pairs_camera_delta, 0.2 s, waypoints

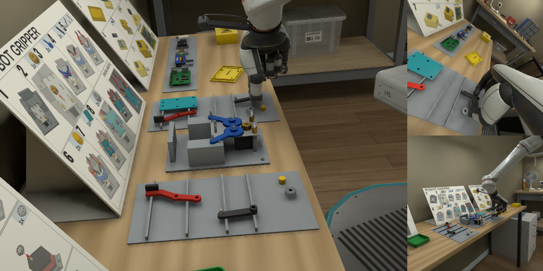R 117 -85 1003, 8 89 44, 9 -45 89, 0, tips 24 52 154, 26 80 158, 9 62 90, -14 60 80, -31 59 73. Camera 1255, -9 -86 -50

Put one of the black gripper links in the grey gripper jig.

position x=-19 y=+0 z=-31 rotation rx=+0.2 ry=+4.8 rz=+3.3 thumb thumb_x=+2 thumb_y=+7 thumb_z=-4 index index_x=+1 index_y=-7 index_z=-5 middle middle_x=+0 middle_y=+1 middle_z=-1 ring ring_x=-1 ring_y=+1 ring_z=-1 little little_x=+1 little_y=+0 little_z=+0
